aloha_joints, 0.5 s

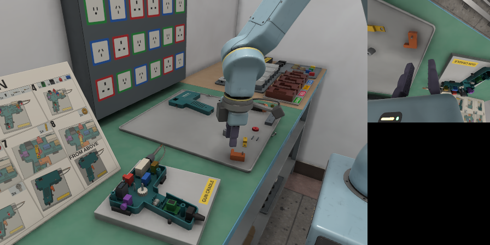R joints 1 21 30 131 -29 38 -3, 394 151 83, 1 0 -100, -61 79 0, 31. Torso joints 410. Base. Camera 200 674 414, 48 -75 -46, -84 -55 1
[0.014, 0.367, 0.525, 2.278, -0.514, 0.655, -0.048, 0.43, 0.410, 0.000, 0.000, 0.000]

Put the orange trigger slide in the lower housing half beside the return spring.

[-0.031, 0.376, 0.384, 2.394, -0.481, 0.487, 0.259, 0.43, 0.410, 0.000, 0.000, 0.000]
